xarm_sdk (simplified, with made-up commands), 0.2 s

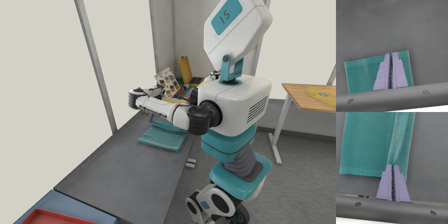R 360 29 93, 29 21 -93, 43 -90 -7, 4. L 588 135 93, 31 21 -93, 41 -91 -7, 4. Base. Camera -271 631 676, 69 -54 -47, -64 -77 -6
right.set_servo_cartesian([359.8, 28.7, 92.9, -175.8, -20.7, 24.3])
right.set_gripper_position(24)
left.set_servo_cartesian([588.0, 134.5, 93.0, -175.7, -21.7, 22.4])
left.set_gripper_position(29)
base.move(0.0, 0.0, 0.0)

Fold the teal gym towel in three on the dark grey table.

right.set_servo_cartesian([340.9, 73.5, 91.1, -175.0, -19.8, 23.8])
right.set_gripper_position(0)
left.set_servo_cartesian([570.9, 175.5, 91.2, -174.3, -21.2, 21.4])
left.set_gripper_position(27)
base.move(-0.1, 0.1, 0.0)
